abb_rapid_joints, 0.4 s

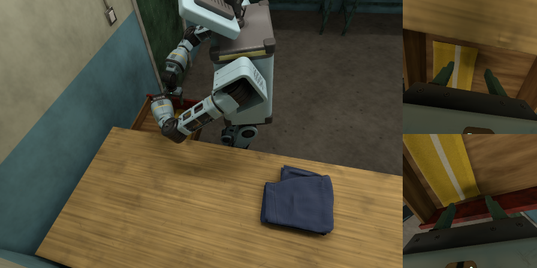R joints 68 30 -95 93 66 -73 -9, 388 -131 799, -5 1 -100, 97 -23 -5, 70. L joints 63 16 -86 80 55 -88 144, 418 84 800, -1 16 -99, 98 -22 -4, 70. Torso joints 519. Base. Camera 22 924 1893, 13 -58 -80, -99 -9 -10
T_ROB_R: MoveAbsJ [68.2,30.0,-95.3,93.0,66.1,-73.0,-9.1], vmax, fine, tool0;
T_ROB_R: g_MoveTo 69.5;
T_ROB_L: MoveAbsJ [62.8,16.1,-86.0,80.5,55.1,-87.7,143.8], vmax, fine, tool0;
T_ROB_L: g_MoveTo 70.4;
Set_torso [518.9];
Set_base [0.0,0.0,0.0];

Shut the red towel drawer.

T_ROB_R: MoveAbsJ [72.1,33.2,-95.4,103.2,65.2,-76.9,-3.1], vmax, fine, tool0;
T_ROB_L: MoveAbsJ [64.5,20.0,-83.9,91.7,55.3,-92.1,148.7], vmax, fine, tool0;
